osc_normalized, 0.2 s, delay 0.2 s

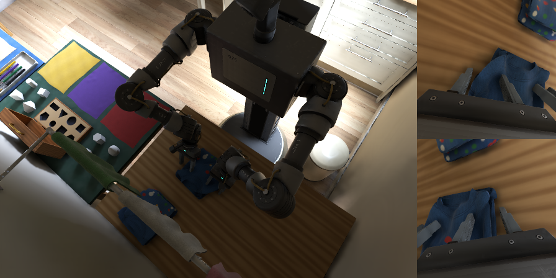R 476 -84 812, 53 15 -84, -1 -98 -18, 56. L 480 83 812, 53 -15 -83, -1 -98 17, 60. Base. Camera 618 267 1949, -25 -28 -93, -60 79 -8

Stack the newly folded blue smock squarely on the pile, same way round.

[-0.001, 0.000, -0.009, 0.000, 0.000, 0.000, -0.02, 0.002, 0.002, -0.013, 0.000, 0.000, 0.000, -0.09, 0.000, 0.000, 0.000]
